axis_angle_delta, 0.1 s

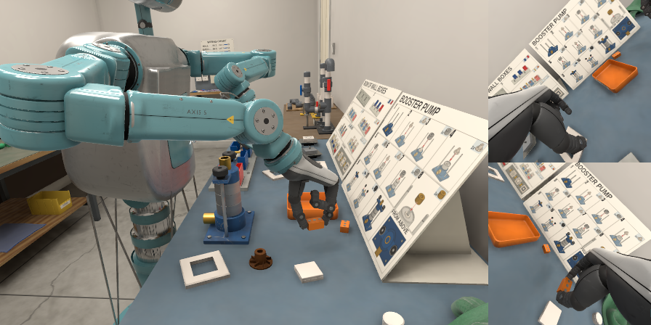R 496 -356 90, 0 0 -100, 94 33 0, 14, tips 15 27 124, 15 67 126, 6 45 63. L 389 25 129, -3 -1 -100, -100 0 3, 32, tips 15 -14 124, 15 -79 125, 6 -43 74. Base. Camera 454 -885 382, -14 94 -31, 99 13 -7

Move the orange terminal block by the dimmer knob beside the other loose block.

right position: 0.2 4.3 -1.4; rotation: 0.08 0.08 0.99 4.5; gripper: 0.0; thumb: 0.1 1.2 -0.3; index: 0.2 -1.2 -0.3; middle: 0.0 0.0 0.0
left position: 0.0 0.0 0.0; gripper: 3.2; thumb: 0.0 0.1 0.0; index: 0.0 0.1 0.0; middle: 0.0 0.0 0.0
